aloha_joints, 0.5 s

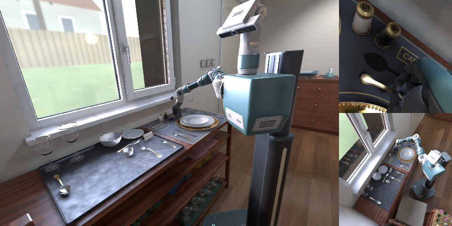R joints 72 111 -100 76 97 -49 20, 210 -708 782, -20 28 -94, 54 -77 -34, 0, tips 18 36 106, 19 52 108, 7 45 66, -10 42 58, -22 41 53. Torso joints 605. Base. Camera 434 586 1245, -11 -95 -31, -99 13 -7
[1.248, 1.936, -1.751, 1.335, 1.696, -0.849, 0.352, 0.00, 0.018, 0.036, 0.106, 0.019, 0.052, 0.108, 0.007, 0.045, 0.066, -0.010, 0.042, 0.058, -0.022, 0.041, 0.053, 0.605, 0.000, 0.000, 0.000]

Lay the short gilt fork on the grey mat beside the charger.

[1.246, 1.917, -1.789, 1.323, 1.705, -0.807, 0.355, 0.00, 0.018, 0.039, 0.104, 0.020, 0.049, 0.106, 0.007, 0.045, 0.066, -0.010, 0.042, 0.058, -0.021, 0.041, 0.053, 0.605, 0.000, 0.000, 0.000]
